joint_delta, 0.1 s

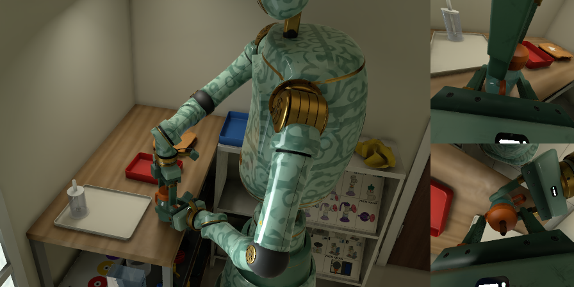R joints 49 4 -72 91 86 -125 -90, 372 39 95, 0 0 -100, -48 88 0, 74. L joints 16 37 -73 98 -79 -28 -57, 372 39 47, 71 -66 -24, -68 -73 0, 61. Torso joints 364. Base. Camera 256 1029 909, -2 -85 -53, -100 -1 5

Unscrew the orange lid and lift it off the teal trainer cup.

R494498506500498493775500 L500500500501500500500484 B500500500
